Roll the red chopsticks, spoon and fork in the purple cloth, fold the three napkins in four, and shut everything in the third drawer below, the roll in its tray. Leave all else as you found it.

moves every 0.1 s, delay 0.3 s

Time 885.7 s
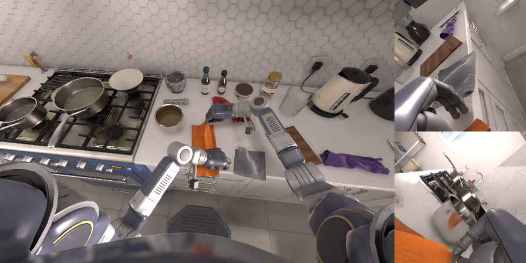C557 R512643356454587519412453498000t514543622i517552624m506545563r490543556l478542551e579612277 L522657303520598506403520489030t515476624i524431625m506430625r490460566l479461559e442629240 E506557

L499499495501500503500t501490498i500505499m500505499r500500498l500499498
L498499495501500503500t500496500i500504500m500505500r500500501l500500501
L498499495500501503500t500498500i500504500r500500501l500500501
L499499496500501503500t499500501i500503501m500504501
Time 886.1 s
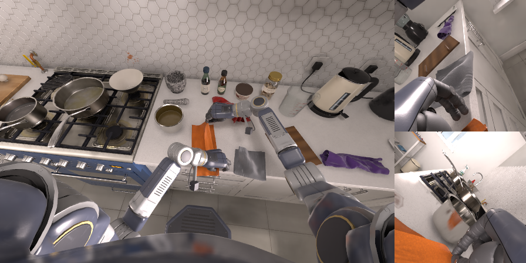C557 R512643356454587519412453498000t514543622i517552624m506545563r490543556l478542551e579612277 L521657301517598506402517490023t515471624i524433625m506434625r490460566l479461559e442629239 E506557

L499499497501500502500t499498500i500504500m500504500
L498500496501500502500t500497500i500505500m500505500
L498500496501501502500t500499500i500501500m500501500
Lt501494498i500503499m500503499r500500498l501500499
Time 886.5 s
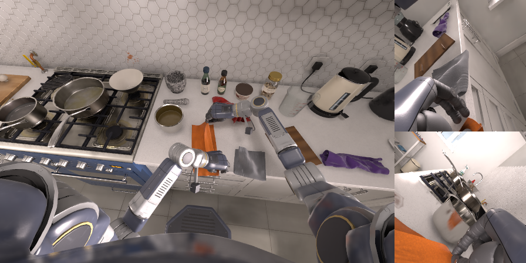C557 R512643356454587519412453498000t514543622i517552624m506545563r490543556l478542551e579612277 L521656300513599507401514490014t515467624i524438625m506439625r490460566l478461560e442629240 E506557

L498499498t500498500i500503500m500503500r500500499l501500500
Lt500497500i500504500m500505500r500500501
L498500499i500504500m500504500r500500501
Lt500497501i500505500m500505500
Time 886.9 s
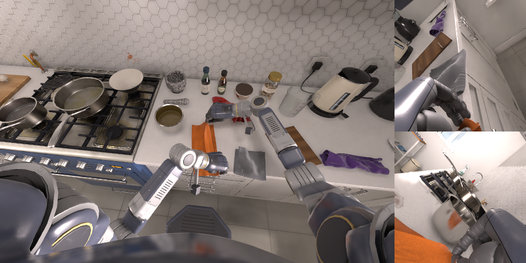C557 R512643356454587519412453498000t514543622i517552624m506545563r490543556l478542551e579612277 L520656299511599508401511491007t515464624i524441625m506442625r490460566l478461559e441629239 E506557

Li500504500m500505500
Lt500496500i500505500m500505500
Lt500493499i500505499
Li500505499m500504499
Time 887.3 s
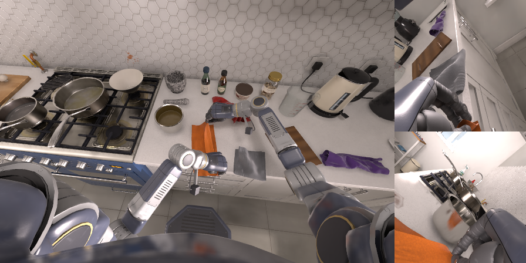C557 R512643356454587519412453498000t514543622i517552624m506545563r490543556l478542551e579612277 L520656299511599508401511491000t515461624i524446625m506448625r490460566l479461560e441629239 E506557

Lt500492498i499504499m499505498
Lt501484494i497507497m499509495r500500497l500500498
Lt502476490i496511495m498513493l500500497
Lt502474489i496511495m498513492r500500497l501500497
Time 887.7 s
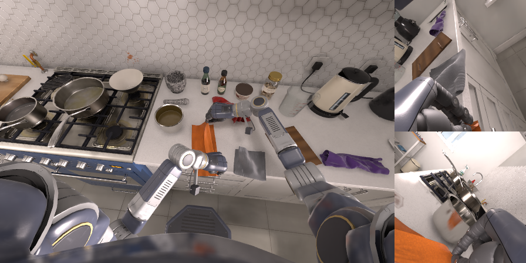C557 R512643356454587519412453498000t514543622i517552624m506545563r490543556l478542551e579612277 L520656299511599508401511491000t515461626i525450626m507449627r490460566l479461560e441629239 E506557

Lm497513493r500500497l501499497
L499500499r500500497
Lr500500497l500500498
Lr500500497l500500498
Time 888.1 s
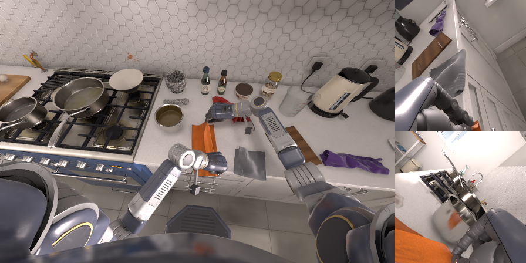C557 R512643356454587519412453498000t514543622i517552624m506545563r490543556l478542551e579612277 L520656299511599508401511491000t515460625i524453625m508451626r490460563l479461557e441629239 E506557

Ll500500498
Lr500499497l500499498
Ll500499498
L500499499
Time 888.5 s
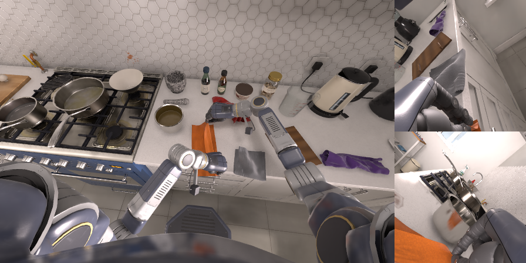C557 R512643356454587519412453498000t514543622i517552624m506545563r490543556l478542551e579612277 L520656299511599508401511491000t515460625i524451625m508451626r490460560l479460554e441629238 E506557

L499497499500500501500r500499499l500499499
R499498500 L498495499
R498496500 L498491499502501502500r499498499
R498494501500500499500 L496488499503501503500
R497494502 L496484499503501504500
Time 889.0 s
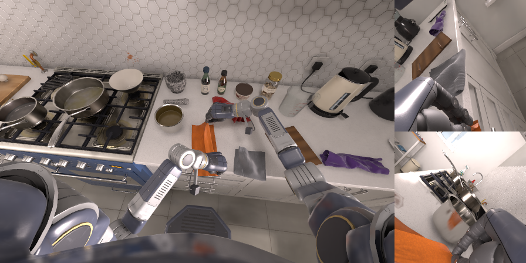C557 R512643356454587519412453498000t514543622i517552624m506545563r490543556l478542551e579612277 L519656299510599508401511491000t515459625i524451625m508451626r490459557l478459551e441629239 E506557

R497493502501500499500 L495482499503501504500
R496493502501500499500 L495481499503501504500
R496492502500500498500 L494481498504501505500
R495492502500500498500 L493482498504501505500
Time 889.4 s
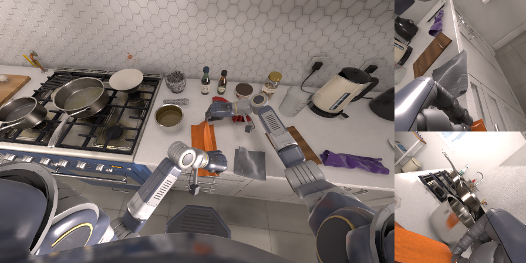C557 R511641357455587519411454498000t514543622i517552624m506545563r490543556l478542551e579611278 L518650299505599512400506493000t515459625i524451625m508451626r490457556l478458551e442629241 E506557

R493491501501500498500 L492483498503501504500
R491491501500500498500 L490483498503501503500
R490490501500500498500 L488484498503501502500
R489489502500500497500 L487485498502500502500
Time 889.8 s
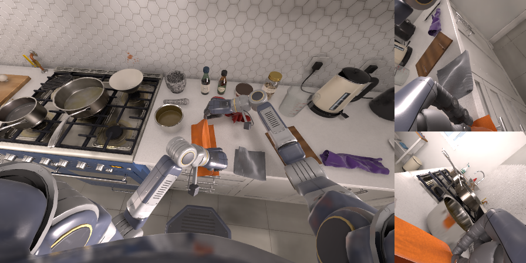C557 R509637358457588520410456498000t514543622i517552624m506545563r490543556l478542551e579609280 L515642299499599517400500494000t515459625i524451625m508451626r490457556l478458551e443629244 E506557

R488489501500500497500 L487486498502500502500
R487491501501500498500e500493509 L487488498503501502500
R487493500501500498500 L485490498503501502500
R486495500 L484493498502500502500
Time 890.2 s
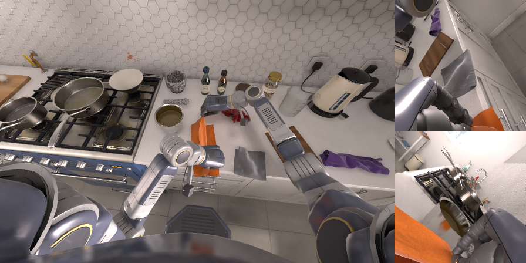C557 R506634359460589520409459498000t514543622i517552624m506545563r490543556l478542551e578607283 L510636299496598520400497495000t515459625i524451625m508451626r490457556l478458551e444629245 E506557

R484497499500500499500 L483497498502500501500
R485500499 L484500498502500501500
R487502498 L486501498
R490502498 L490502498501500500500
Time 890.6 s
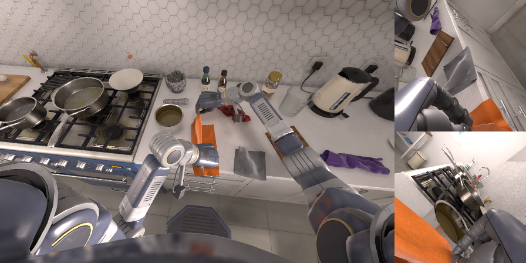C557 R500631360462590520408462498000t514543622i517552624m506545563r490543556l478542551e578605286 L504632298494597524400495496000t515459625i524451625m508451626r490457556l478458551e444629244 E506557

R494501499 L494501499501501500500
L497500499
L499500499
R500499499
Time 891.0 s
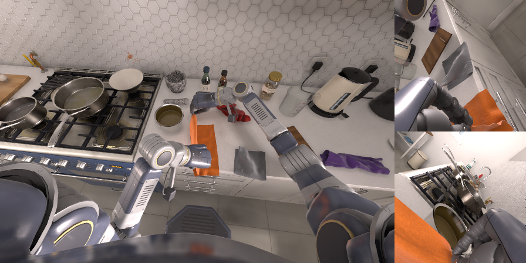C557 R494631360463591520407463498000t514543622i517552624m506545563r490543556l478542551e575605288 L498632298494596526400495496000t515459625i524451625m508451626r490457556l478458551e442629238 E506557

hold
hold
hold
hold
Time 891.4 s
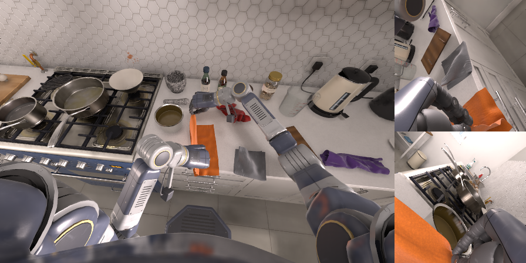C557 R494631360463591520407462498000t514543622i517552624m506545563r490543556l478542551e575605288 L498632298494596527400494496000t515459625i524451625m508451626r490457556l478458551e442629238 E506557

hold
hold
R499498499 L497498499500500499500
R499497498500501500500 L493497498500500498500
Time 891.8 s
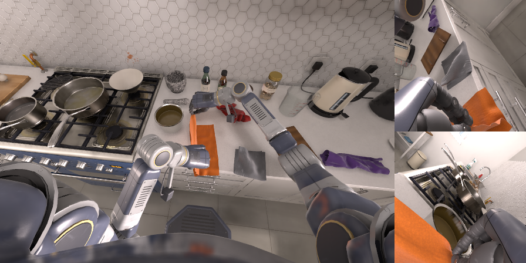C557 R494631360463591520407462498000t514543622i517552624m506545563r490543556l478542551e575605288 L498632298494596527400494496000t515459625i524451625m508451626r490457556l478458551e442629238 E506557

R499496498 L489495498500500497500
R499496498 L486494498499501496500
R498494499 L485493499499502496500
R498494499500501500500 L485493499499502496500
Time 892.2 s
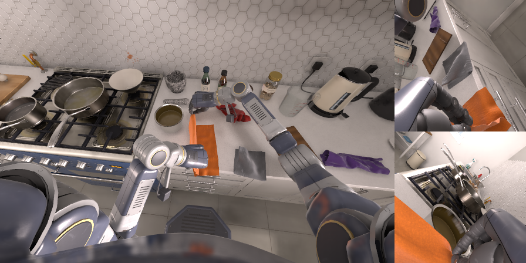C557 R494631360463591520407462498000t514543622i517552624m506545563r490543556l478542551e575605288 L496631298496596527400496496000t515459625i524451625m508451626r490457556l478458551e441628237 E506557

R498496499 L485495499499501495500
R498497498500501500500 L485497498499501495500
R497499498500502500500 L485500499498502495500
R497501498500502500500 L485504500498502496500
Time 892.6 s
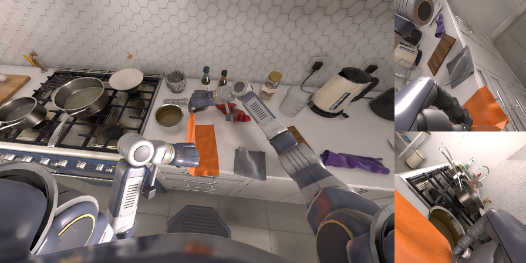C557 R493629360463591520407462499000t514543622i517552624m506545563r490543556l478542551e575604288 L490629298502597525400503499000t515459625i524451625m508451626r490457556l478458551e442628234 E506557

R497503498500502500500 L486507500498502496500
R497503498 L488508500498502496500
R499504498500501500500 L493511500499501499500
R501505499 L499513499
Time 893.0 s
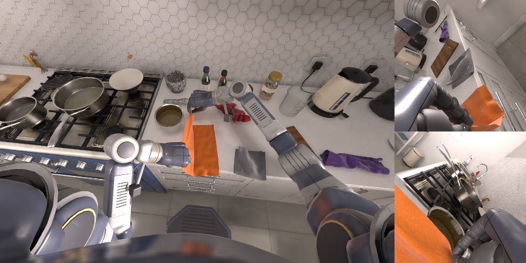C557 R492629360463591521407462501000t514543622i517552624m506545563r490543556l478542551e575605288 L483629298510597523401510501000t515459625i524451625m508451626r490457556l478458551e444627231 E506557

R501505499 L502511498500500502500
R501504499 L502507499500500502500
L501504499
L501501499
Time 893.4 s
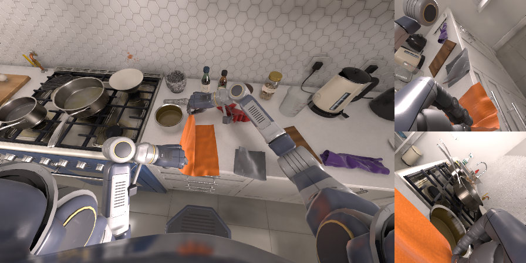C557 R492631359464591521407462503000t514543622i517552624m506545563r490543556l478542551e575606287 L481634298512597521401512502000t515459625i524451625m508451626r490457556l478458551e445627228 E506557

hold
hold
hold
R500496499 L502496499
R501493499500500499500 L505491499501500499500
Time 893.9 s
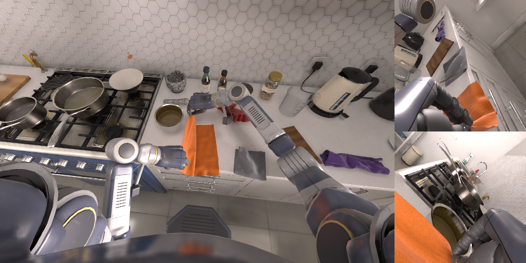C557 R492632359464591521407462503000t514543622i517552624m506545563r490543556l478542551e574606286 L482636298511597521401510502000t515459625i524451625m508451626r490457556l478458551e444626227 E506557

R502489500501499499500 L509486498
R502487500501499499500 L511482498501499499500
R502485500500499498500e504490507 L512481499501498499500
R502485500500499498500e504489508 L512481499501499498500
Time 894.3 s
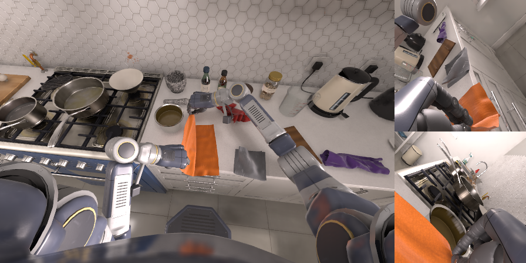C557 R492629360464591522407463502000t514543622i517552624m506545563r490543556l478542551e575605287 L484632298512597522401511502000t515459625i524451625m508451626r490457556l478458551e444627229 E506557

R502485500500499499500e503490507 L512481499502499498500
R502485499500499499500 L512481498
R503483499500499498500 L512481498501499499500
R503482500 L513482499500500498500
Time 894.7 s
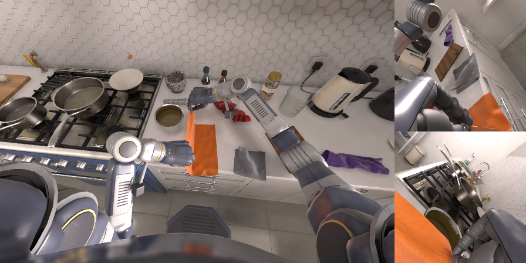C557 R493624360466592521406465501000t514543622i517552624m506545563r490543556l478542551e576602289 L488625298513596523401513501000t515459625i524451625m508451626r490457556l478458551e444628233 E506557

R503482500500500498500 L513482499500500498500
R502483499500500498500 L513483499500500498500
R502486499 L511486499500500498500
R502489498500500499500 L508490499
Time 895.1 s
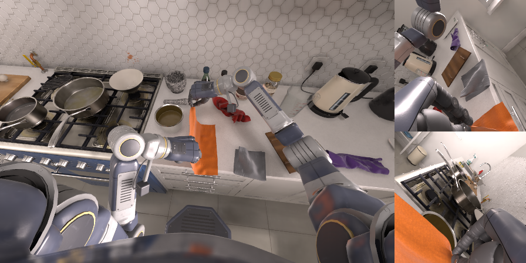C557 R494617360468592521406467500000t514543622i517552624m506545563r490543556l478542551e577599292 L494618298515596524401515500000t515460625i524451625m508451626r490457556l478458551e445629241 E506557

L504494498
hold
hold
L499500499
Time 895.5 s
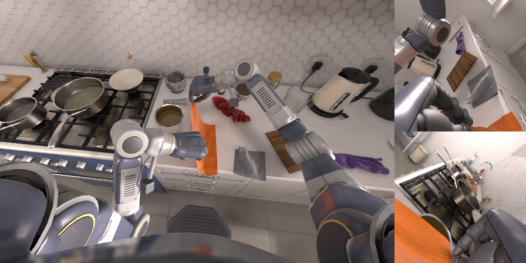C557 R495612360470593521405469500000t514543622i517552624m506545563r490543556l478542551e578596293 L498612298516596524401517500000t515460625i524451625m508451626r490457556l478458551e447629249 E506557

hold
hold
hold
R498501499 L498502499
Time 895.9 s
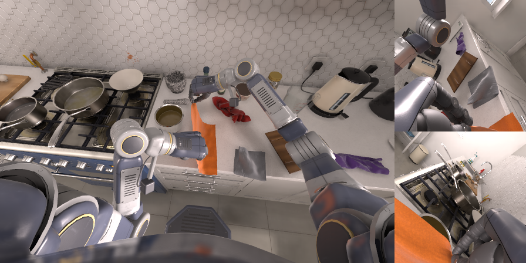C557 R495612360470593521405469500000t514543622i517552624m506545563r490543556l478542551e578596294 L498612298516596524401517500000t515460625i524451625m508451626r490457556l478458551e447629250 E506557

R496504499 L495504499
R495507499 L491507499
R494509500 L489509499
R493510500 L488510499
R492510499501499500500 L489511499
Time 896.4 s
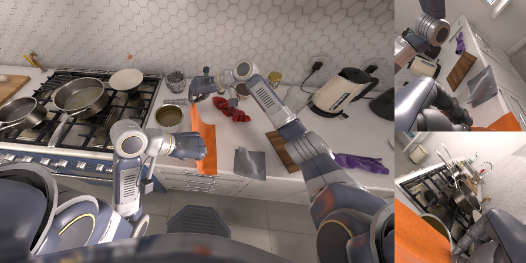C557 R494613360470593521405469500000t514543622i517552624m506545563r490543556l478542551e578596294 L497613298516596524401517500000t515460625i524451625m508451626r490457556l478458551e447629248 E506557

R493510499 L489511499
R494511499500500501500 L490511499
R494511498 L491512499500500501500
R493511498500500502500 L492513498500500502500
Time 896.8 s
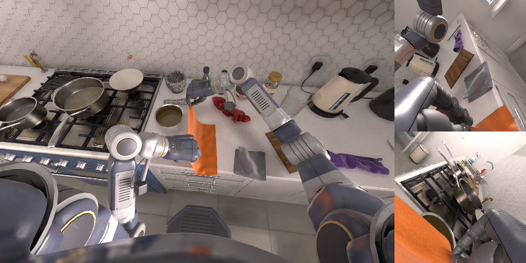C557 R492617360470593521405469499000t514543622i517552624m506545563r490543556l478542551e576598294 L493617298517596524401517500000t515460625i524451625m508451626r490457556l478458551e445629241 E506557

R494512499500500502500e498504498 L493513498500500503500
R496512499500500502500 L494513499500500504500
R498512499501500503500 L497513499500500505500
R500513499501500503500 L501514499500500505500
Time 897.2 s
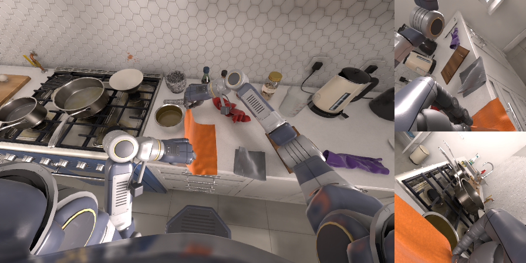C557 R489622360468592521405467499000t514543622i517552624m506545563r490543556l478542551e574600292 L488623298515596524401516500000t515460625i524451625m508451626r490457556l478458551e444628234 E506557

R504513499500500504500 L505513499500500506500
R507512499500500505500 L508512499501500507500
R510512499500500505500 L510511499501500507500
R512511499500500505500 L512510499500500507500
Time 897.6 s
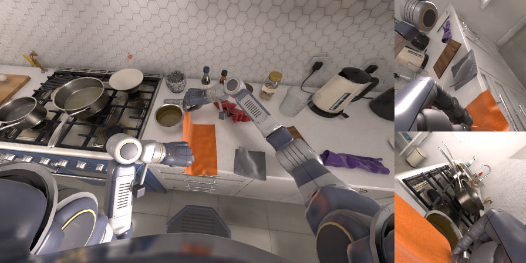C557 R488628360464591521407464499000t514543622i517552624m506545563r490543556l478542551e573603291 L487629298509597524400509500000t515459625i524451625m508451626r490457556l478458551e443627231 E506557

R512510499500500505500 L513509499500500507500
R512510499500500505500 L512509499500500506500
R513510499500500505500 L512510499500500506500
R513509499500500504500 L513509499500500505500
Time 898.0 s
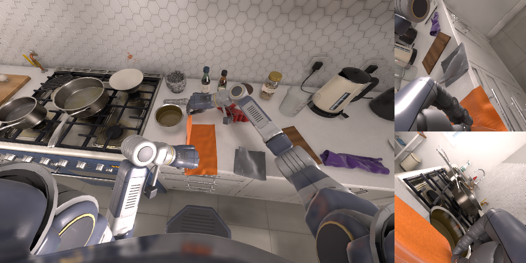C557 R491633360458588521410457499000t514543622i517552624m506545563r490543556l478542551e573607287 L491634298499597524400499500000t515459625i524451625m508451626r490457556l478458551e442628233 E506557

R512509499500500504500 L514509499500500505500
R513509500500500504500 L513509499500500505500
R513509500500500504500 L513509499500500505500
R513509499500500503500 L513508499501500504500
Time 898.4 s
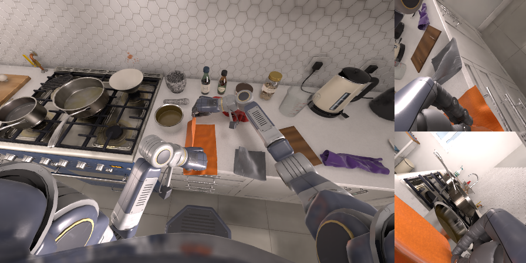C557 R496637360451585521413451499000t514543622i517552624m506545563r490543556l478542551e573610283 L496638298490597524401489500000t515459625i524451625m508451626r490457556l478458551e441628237 E506557

R513509499500500504500 L513509499501500504500
R512508499500500504500 L512508499500500505500
R509506499500500503500 L510507499500500504500
R507504499500500502500 L507505499500500502500
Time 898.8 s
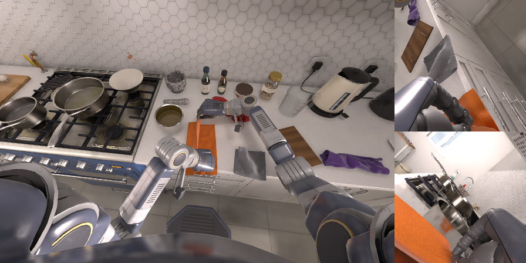C557 R502642361447582521416446499000t514543623i517552624m506545563r490543556l478542551e573611281 L501642298482595524402482500000t515459625i524451625m508451626r490457556l478458551e442629241 E506557

R503502499 L503502499500500501500
hold
R499499499
hold
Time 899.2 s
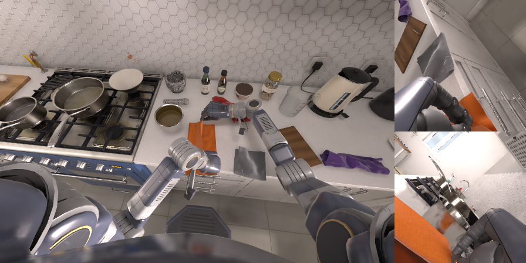C557 R506645361442579521419441499000t514543623i517552624m506545563r490543556l478542551e573612280 L505646298477594524403476499000t515459625i524451625m508451626r490457556l478458551e444629245 E506557

hold
L500500499
hold
R502501499 L502502499500500501500
R504503499500500501500 L504503499
R507505500500501502500 L507505499501501502500
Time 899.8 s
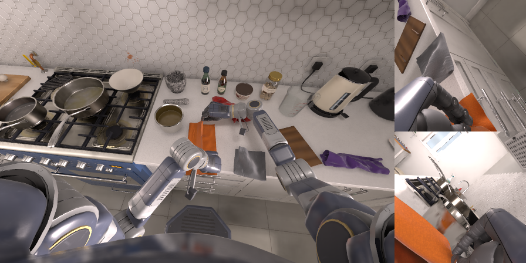C557 R506645361442579521419441499000t514543623i517552624m506545563r490543556l478542551e573612280 L506646298477594524403476500000t515459625i524451625m508451626r490457556l478458551e444629246 E506557

R509507500500501503500 L509508500501501504500
R511508500500501503500 L511509500501501504500
R511508500500501503500 L511509500501501503500
R511508500 L511509500501501503500
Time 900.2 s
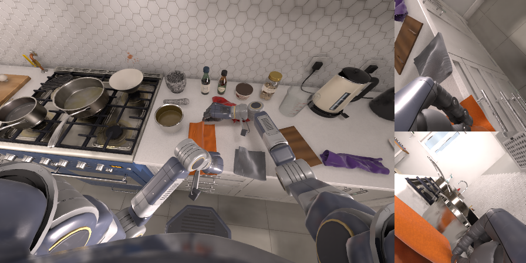C557 R509647361441578521420440500000t514543623i517552624m506545563r490543556l478542551e573612280 L508648298474593525404473500000t515459625i524451625m508451627r490457556l478458551e445629247 E506557

R510508500500500502500e502495505 L511508499500501503500
R510508500500500502500 L510508499501501503500
R510509500500500502500 L510509500501500503500
R509509500 L510510500501500502500
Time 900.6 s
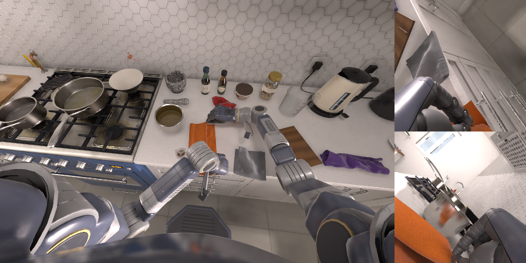C557 R513650361438576522423437501000t514543623i517552624m506545563r490543556l478542551e573612280 L513652299470592526405468501000t515459625i524451625m508451627r490457556l478458551e447629251 E506557

R509508500500500501500 L509509499501500502500
R507505499500500501500 L507507499
R504503499500500501500 L505505499500500501500
R502502499
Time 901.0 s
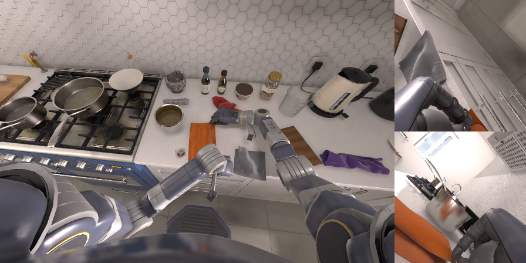C557 R518655362436574522425434501000t514543623i517552624m506545563r490543556l478542551e573611282 L517656299466590527407464501000t515459625i524451625m508451627r490457556l478458551e449629254 E506557

hold
hold
hold
hold
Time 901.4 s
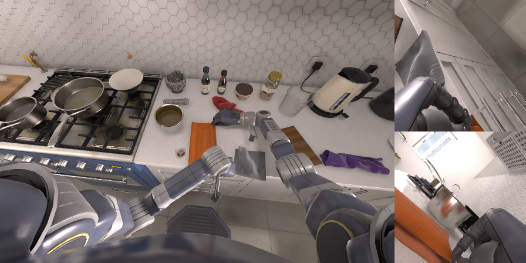C557 R520656362435573522425433501000t514543623i517552624m506545563r490543556l478542551e572609283 L519658299464589528407463501000t515459625i524451625m508451627r490457556l478458551e450629256 E506557

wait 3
Rt502514495i502486494m500499501r500500501l500500501 Lt502478491i497510496m497511493
Rt502506498i501493498m500499505r500499502l501498502 Lt501488495i499503498m498504496r500501502l501502502
Rt501497501i500502501m500499508r500499505l500499504 L499500499t500500499i500493501m498496498r500502507l500501504
Rt501494501i499505501m500499509r500498505l500498505 Lt500504499i500491500m499493499r500502506l500502505
Rt501494501i499506501l500499504 Lt501504499i500490500m499493499
Rt501496501i499504501r500500502 Lt501504500i500492499m500495500r500500502l500500502
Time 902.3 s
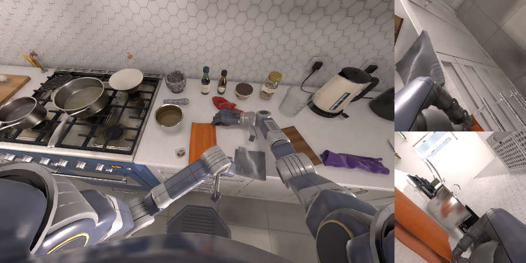C557 R520656362435573522425433501000t514542623i517552624m506544566r490542557l478541552e572609284 L519658299465589528407463501000t515459625i524451625m507450626r490458557l479460552e450629255 E506557

Rt500499501i500501501m500500502r500500502l501500502 Lt500502501i500498500m500498501r500500502l501500502
Rt500501500r500499504l501500503 Lr500500502
Rt500507498i501494498m500500499r500499502l501500501 Lt500499500m500501500r500500502l501500502
Rt500509497i501492497m500500497r500500498l500501498 Lr500500502
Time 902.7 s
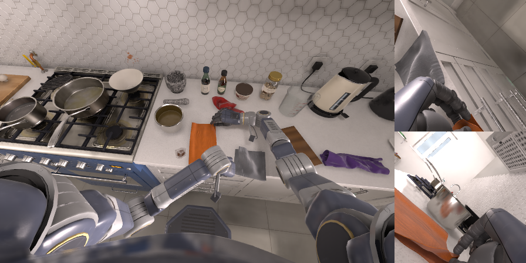C557 R520656362435573522425433501000t515536624i516558626m506543573r490541562l478539557e572609284 L519658299465589527407463501007t515464624i523441625m506442625r490460563l478461557e450629255 E506557

Rt501506498i501494498r500500498l500500498 Lt500502500i500498500m500498500
Rt500501500i500500499m500500499r500500499 Lm500498500l500500501
Rt500496501i500504501m500500502r500500502l500500502
Rt499494501i499505501
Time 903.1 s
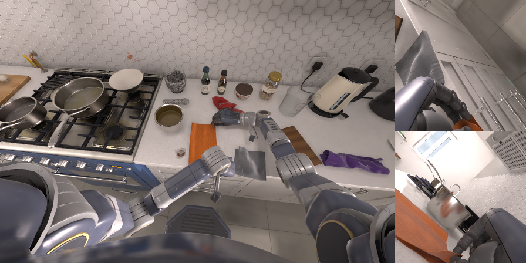C557 R520656362435573522425433501000t515540623i516554625m506543572r490541563l479540557e572609283 L519658299465589528407463501005t515463624i523443625m506443625r490460566l479461559e450629255 E506557

Ri499505501m500500502r500500502
Rr500500502l501500501
Rt500497500i499503500 Lt500503500i500498500m500497500
hold
